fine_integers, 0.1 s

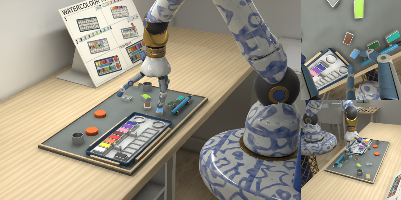R 447 -103 56, 0 0 -100, -93 -37 0, 100, tips 0 -112 126, 29 17 146, -25 14 147. Base. Camera -178 1164 716, 41 -81 -42, -89 -45 0
44673,-10273,5596,-26028,17583,85,9979,0,-11171,12613,2943,1671,14616,-2456,1371,14683,0,0,0

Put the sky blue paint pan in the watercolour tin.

44819,-10290,4474,-26039,17572,78,9976,0,-11200,12596,2930,1673,14622,-2470,1370,14678,25,11,3
